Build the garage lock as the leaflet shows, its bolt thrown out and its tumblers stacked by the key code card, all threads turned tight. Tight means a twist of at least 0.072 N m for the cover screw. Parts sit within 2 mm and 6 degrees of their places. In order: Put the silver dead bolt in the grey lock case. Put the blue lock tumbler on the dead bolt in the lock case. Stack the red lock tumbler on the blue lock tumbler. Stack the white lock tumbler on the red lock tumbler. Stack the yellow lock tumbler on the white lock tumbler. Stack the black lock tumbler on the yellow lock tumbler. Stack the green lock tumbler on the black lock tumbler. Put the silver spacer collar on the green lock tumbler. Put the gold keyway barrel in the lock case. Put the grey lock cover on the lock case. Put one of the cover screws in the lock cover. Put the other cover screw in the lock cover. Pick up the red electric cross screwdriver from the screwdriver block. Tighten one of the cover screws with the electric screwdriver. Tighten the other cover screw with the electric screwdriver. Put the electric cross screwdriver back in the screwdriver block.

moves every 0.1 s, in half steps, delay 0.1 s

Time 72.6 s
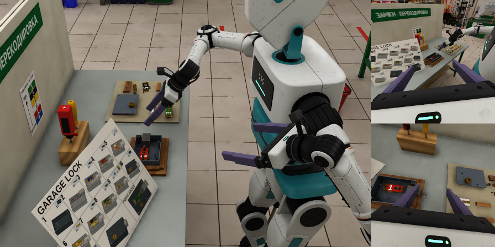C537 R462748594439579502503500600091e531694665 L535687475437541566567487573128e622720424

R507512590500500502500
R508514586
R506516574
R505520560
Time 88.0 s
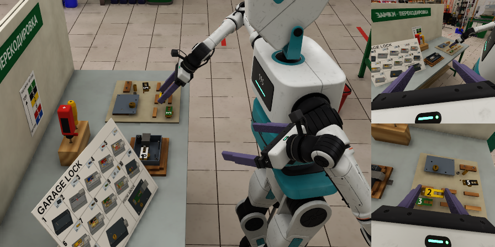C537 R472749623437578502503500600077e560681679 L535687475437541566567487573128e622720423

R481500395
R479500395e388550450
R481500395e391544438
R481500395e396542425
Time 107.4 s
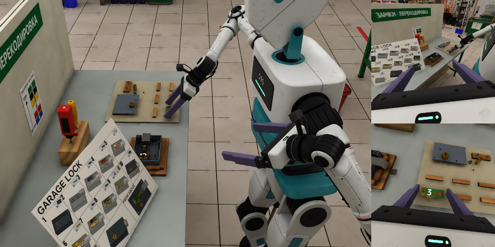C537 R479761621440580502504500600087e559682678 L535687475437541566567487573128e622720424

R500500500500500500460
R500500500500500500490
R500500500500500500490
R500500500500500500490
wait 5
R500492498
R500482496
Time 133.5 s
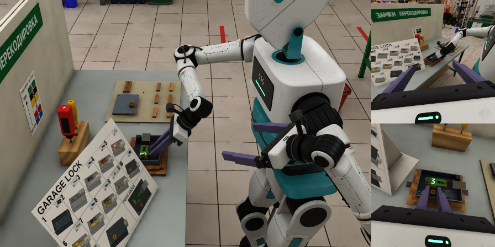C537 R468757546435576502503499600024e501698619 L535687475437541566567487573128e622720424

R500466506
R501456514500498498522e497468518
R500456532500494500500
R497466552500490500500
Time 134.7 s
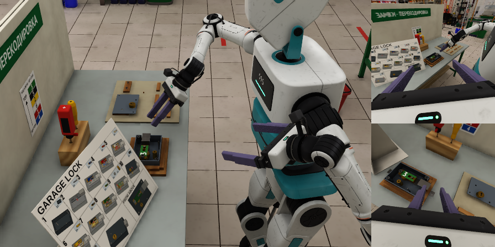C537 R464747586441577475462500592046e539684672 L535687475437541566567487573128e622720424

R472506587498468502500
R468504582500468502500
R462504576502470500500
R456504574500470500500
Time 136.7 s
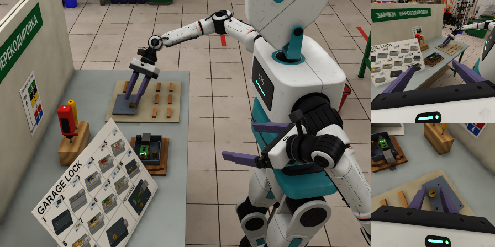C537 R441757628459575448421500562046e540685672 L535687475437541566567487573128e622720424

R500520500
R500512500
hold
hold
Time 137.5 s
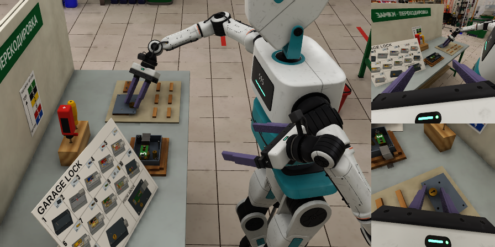C537 R441760628459575448421500562027e539686671 L535687475437541566567487573128e622720424

R500500500500500500473
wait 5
R500494500
R500484500
R506466496
R516450491
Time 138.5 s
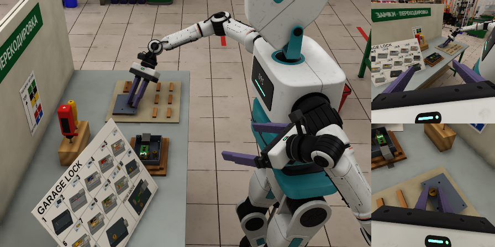C537 R441758628460576448421501562027e540685672 L535687475437541566567487573128e622720424

R535446482
R550452470
R560468455
R565482441
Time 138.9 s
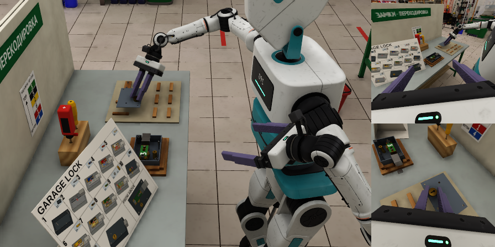C537 R450748623459576449422500562027e550682676 L535687475437541566567487573128e622720424

R562492429
R556496419
R546498412
R537498408
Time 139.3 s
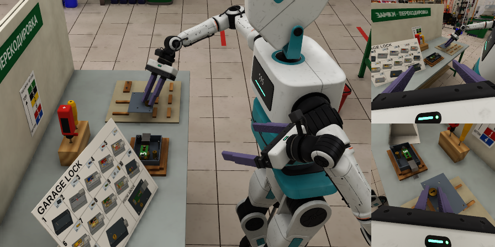C537 R462747607459576449422500562027e554681677 L535687475437541566567487573128e622720424

R529498403
R523498401e449502483
R517498401e439502475
R511496400e431502469
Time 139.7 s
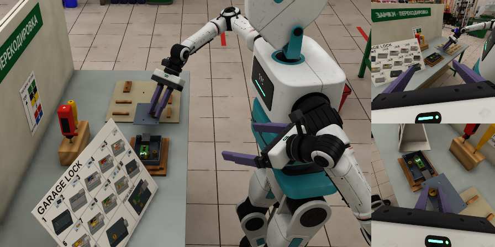C537 R468747585460576449421500562027e543682673 L535687475437541566567487573128e622720424

R509500404
R506500412
R506504424
R503506440
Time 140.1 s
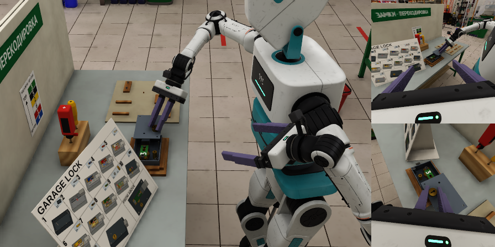C537 R470748565460576448421500562027e528684665 L535687475437541566567487573128e622720424

R500504462
R499502480
R500500492
hold
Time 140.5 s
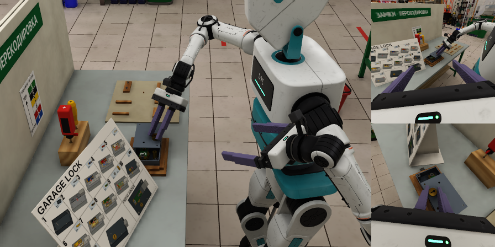C537 R469749557460575448421501562027e524686661 L535687475437541566567487573128e622720424

hold
hold
R501498488
R499500472
R498500460
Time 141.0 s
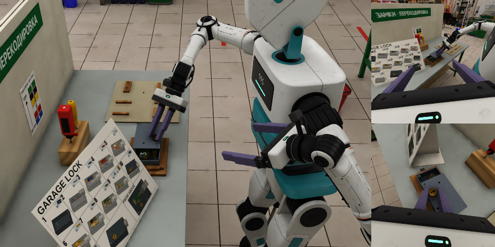C537 R470749555460575448421501562027e522687659 L535687475437541566567487573128e622720424

R498500456e466504462
R500502460e470502464
R502504468e477506471
R501506482e487506481
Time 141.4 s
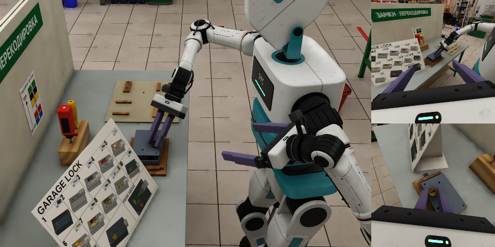C537 R469750545460576448421501562027e515688652 L535687475437541566567487573128e622720424

R500506496
R500506502
R500506502
R500504500
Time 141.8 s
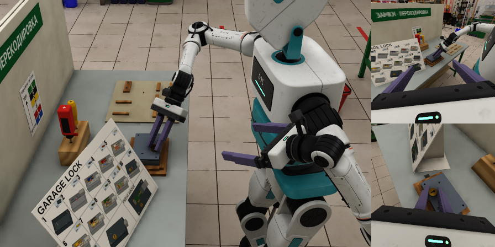C537 R469752545460575448421501562027e515689651 L535687475437541566567487573128e622720424

R500504500
hold
hold
hold
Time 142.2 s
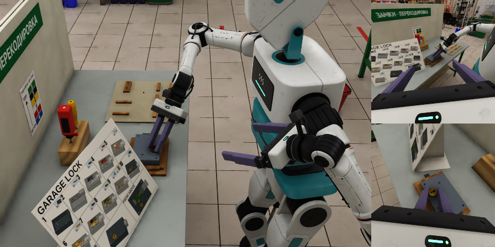C537 R469753544459575448421500562027e515689651 L535687475437541566567487573128e622720424

R500502500500500500513
hold
hold
hold
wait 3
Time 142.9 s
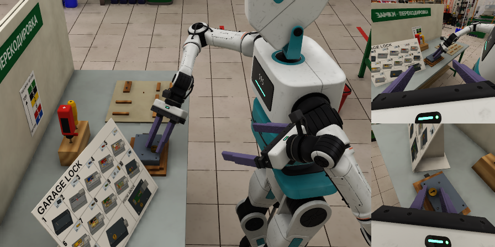C537 R469753545459575448421500562040e515689651 L535687475437541566567487573128e622720424

hold
R500490500
R500480504
R499468518500504500500
R500462536500506498486
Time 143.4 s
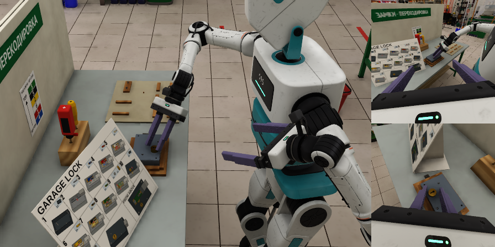C537 R469749546459575449422500563040e516687653 L535687475437541566567487573128e622720424

R497468564500512498500
R496480586502520500500
R493492600502526500500e561486555
R493500608500530500500
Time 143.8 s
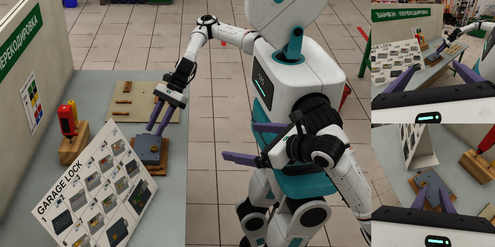C537 R468744564452576455432500573026e527684664 L535687475437541566567487573128e622720424

R488504612500532500500
R486504611502534498500
R482502611502534498500
R482504609500532500500
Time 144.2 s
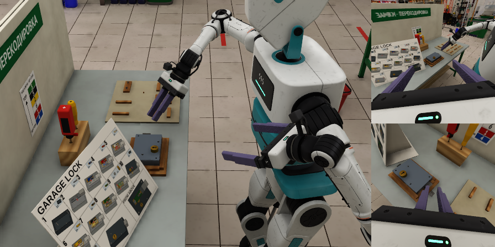C537 R466744589443576469452500588026e543683673 L535687475437541566567487573128e622720424

R478504609500532500500
R474504611502532498500
R470502609502532498500
R469502607502534500500
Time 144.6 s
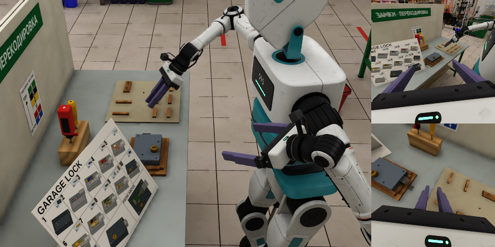C537 R460745613438576483475500597026e554681677 L535687475437541566567487573128e622720424

R465502606502534500500
R463504606500532500500
R457502602500532500500
R453502600502534500500
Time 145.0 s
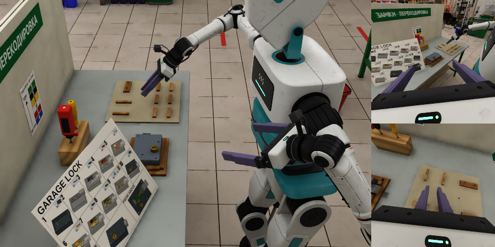C537 R452746636436577499500501600026e557681678 L535687475437541566567487573128e622720424

R447502597502532500500
R443504595502532500500
R444506587502530500500
R444512579500526500500e457500486 Le500502500
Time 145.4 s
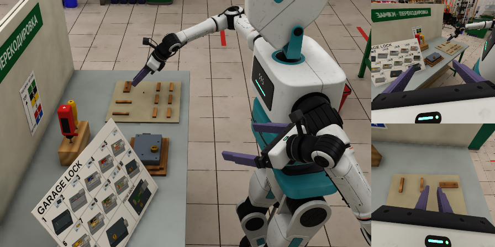C537 R440747657438577515523500597026e550682676 L535687475437541566567487573128e622720424

R451522564500520500500
R458526548502512502500
R475528529
R485520515
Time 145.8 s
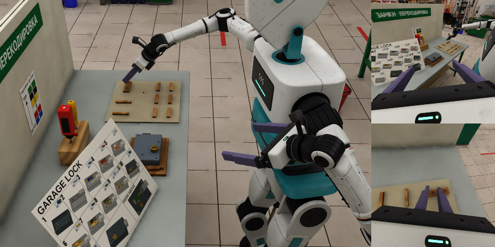C537 R431752668440577521533500594026e543683673 L535687475437541566567487573128e622720424

R494508506
hold
hold
R498510498
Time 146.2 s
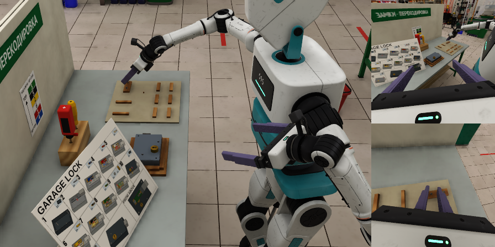C537 R431753669440577521533499594026e542683673 L535687475437541566567487573128e622720424

R496522498
R498530496
R498530498
R500524500
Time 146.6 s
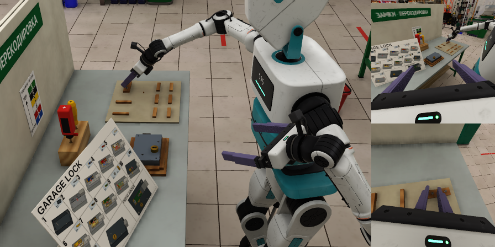C537 R430760669440577522533499594026e540685672 L535687475437541566567487573128e622720424

R500516500
R500508498
hold
hold
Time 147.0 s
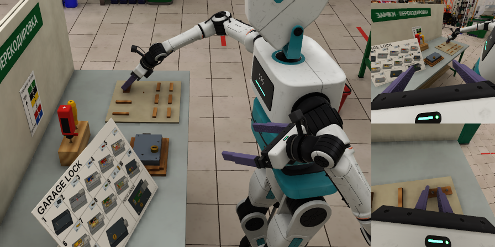C537 R430761669440577522533499594026e540685672 L535687475437541566567487573128e622720424

R500500500500500500474
hold
hold
hold
hold
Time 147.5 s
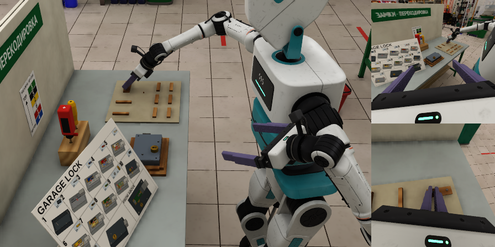C537 R430761669440577522533499594008e540685672 L535687475437541566567487573128e622720424

hold
R500494500
R500486500
R500476500
R500468500
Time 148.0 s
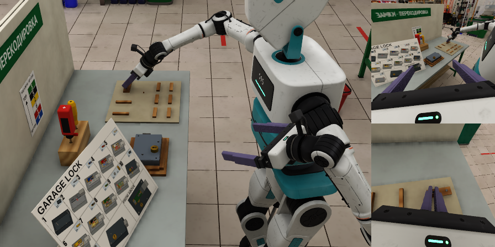C537 R430758669439577522533499594008e541685672 L535687475437541566567487573128e622720424

R504458496
R513450489
R525448471500498500500
R538454454500496500500
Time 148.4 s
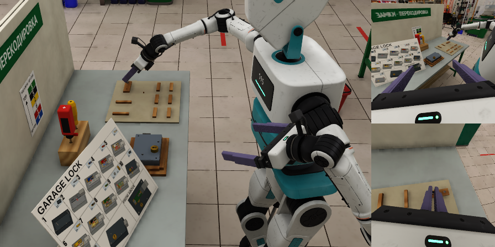C537 R434747664439576521532499595008e544683674 L535687475437541566567487573128e622720424

R549470436500494500500
R558484425500492498500
R560494419498490498500
R558500413498488500500
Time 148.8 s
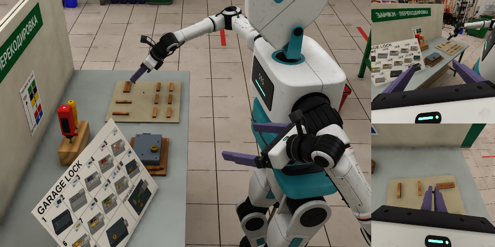C537 R445743649438577518527500596008e551681676 L535687475437541566567487573128e622720424

R553504409500488500500
R549504404500488498500
R545502402500488498500
R541500402500488498500e467500488 Le500502500
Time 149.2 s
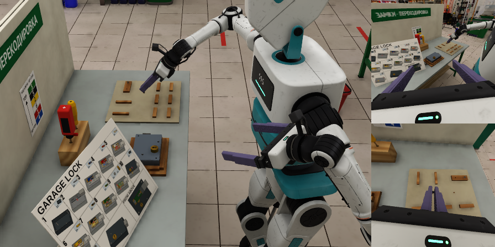C537 R456743629437576512518499598008e549682676 L535687475437541566567487573128e622720424

R537502402498488500500e457500482
R533502400498488500500e445504473
R531502397500488498500
R527500395500488498500
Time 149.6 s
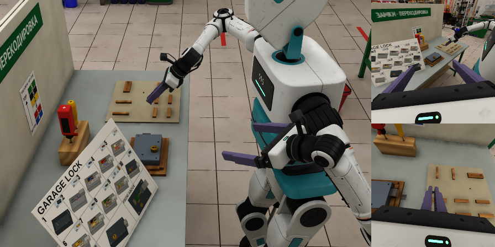C537 R464743603436577505508499600008e537683670 L535687475437541566567487573128e622720424

R523500395500488500500
R519502395500488500500e421508440
R517502395500488500500e421506430
R513500395498488500500e428508422
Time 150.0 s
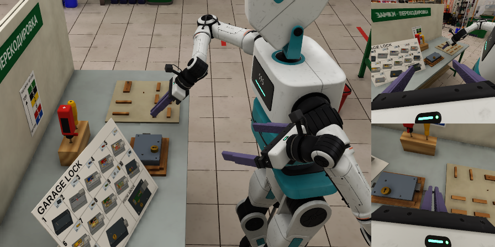C537 R468744583436577501500499600008e519685657 L535687475437541566567487573128e622720424

R511500392498488500500e432508414
R509500392500488500500
R507500394500488500500
R505500394498488500500
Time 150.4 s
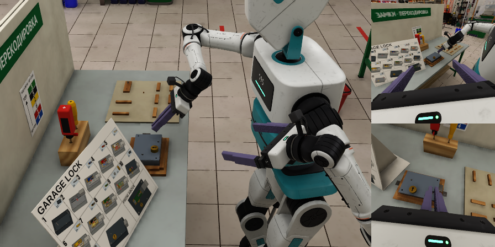C537 R470744556436577494490499600008e505687637 L535687475437541566567487573128e622720423

R503504400498488500500
R502510412500490500500e474504421
R502518430500492500500
R501522450
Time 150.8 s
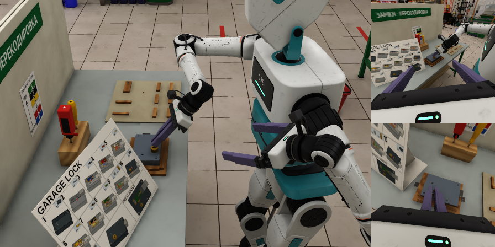C537 R470746540437577491484499599008e499689620 L535687475437541566567487573128e622720423

R502520470
R501514484
R500506494
R500502500
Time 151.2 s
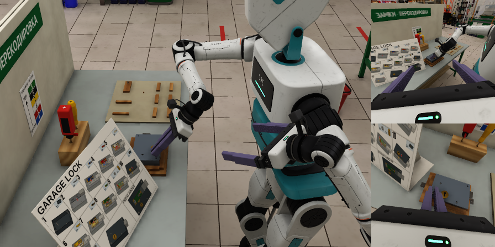C537 R470749535437577490484500599008e499691616 L535687475437541566567487573128e622720423

hold
hold
hold
R500504500
R500506500
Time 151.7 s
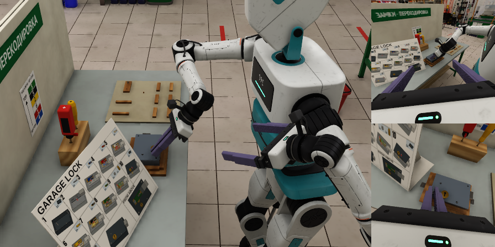C537 R470749535437577490484500599008e499692616 L535687475437541566567487573128e622720423

R500508500
R500508500
R500510500
R500510500
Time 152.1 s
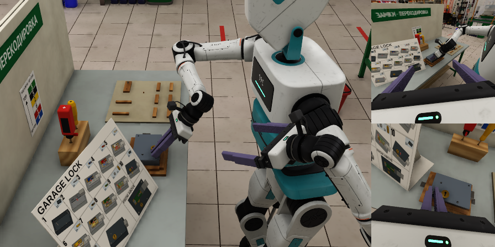C537 R470751535437577490484500599008e499693616 L535687475437541566567487573128e622720423

R500500500
hold
hold
hold
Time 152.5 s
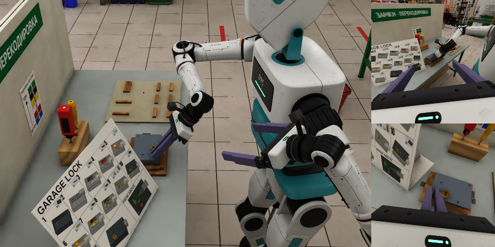C537 R470751535437577490484500599008e499693616 L535687475437541566567487573128e622720423

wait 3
R502498500
R502496500
hold
R502502500
R502506500
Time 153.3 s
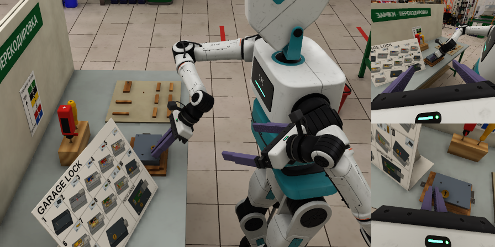C537 R470751535437577490484500599008e499692616 L535687475437541566567487573128e622720423

R502508500
R500508500
R500508500
hold
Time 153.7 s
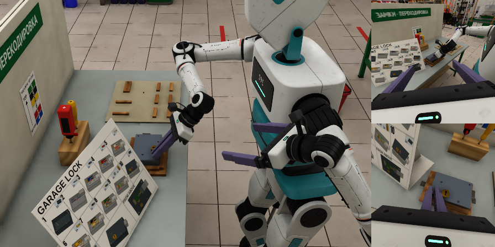C537 R471752535437577490484500599008e499693616 L535687475437541566567487573128e622720423

R500502500
hold
hold
R500500500500500500510
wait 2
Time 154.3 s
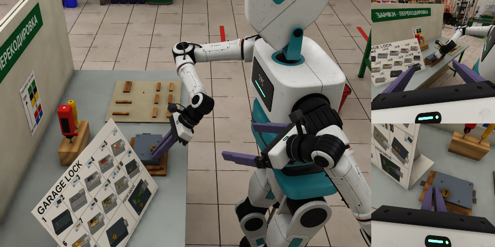C537 R471753535437577490484500599008e499694616 L535687475437541566567487573128e622720423

hold
hold
hold
R500490500
R500480502
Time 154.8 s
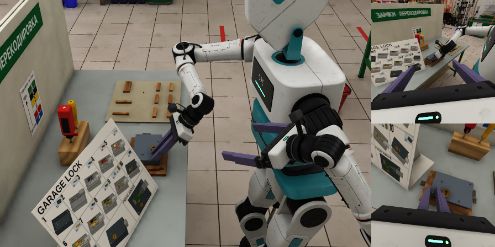C537 R471753535437577490484500599018e499693616 L535687475437541566567487573128e622720423

R499468510
R501460522500502500508
R500462546500504500500
R498472570500504500500
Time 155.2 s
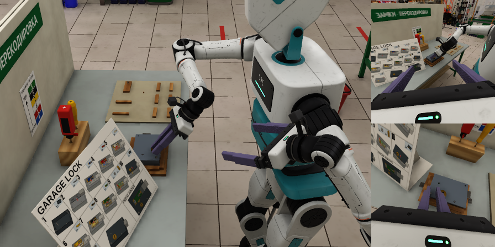C537 R471745539437577490484500599018e499689621 L535687475437541566567487573128e622720423

R498488588500506500500
R497498598500510500500e534490590
R497502604500512500500e542486588
R495502606502512500500
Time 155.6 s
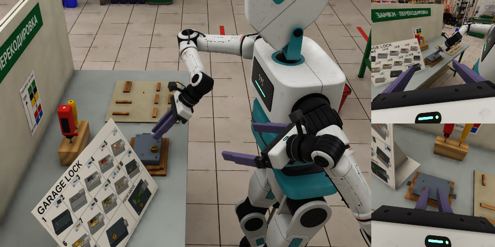C537 R470743562436577494491500600026e507687641 L535687475437541566567487573128e622720423

R493504604502510500500
R491504604500510500500
R489504604500512500500
R487504603500512500500
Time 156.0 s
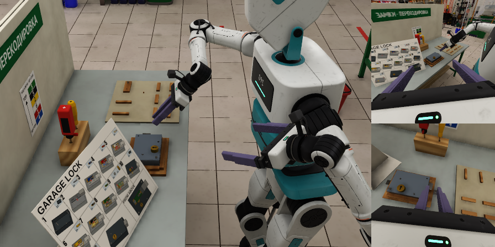C537 R469743582436577499498500600026e522686660 L535687475437541566567487573128e622720423

R485504603500510500500
R483502603502510500500
R481502603502510500500
R479504603500512500500
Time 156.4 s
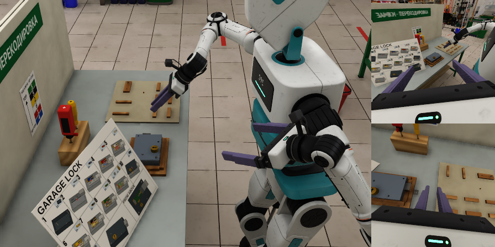C537 R466744605436576504506500600026e541684672 L535687475437541566567487573128e622720423

R475504603500512500500
R471504601500510500500
R469504599500510500500
R467502598500510500500
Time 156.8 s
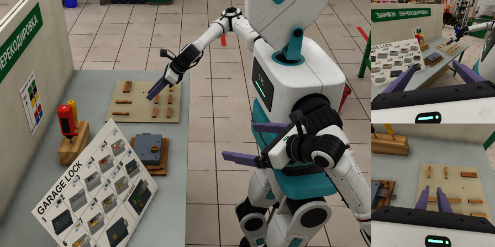C537 R459745630437577509515500599026e554682677 L535687475437541566567487573128e622720423

R463502596500510500500
R459502596500512500500
R455504594502512502500
R451504590502510502500
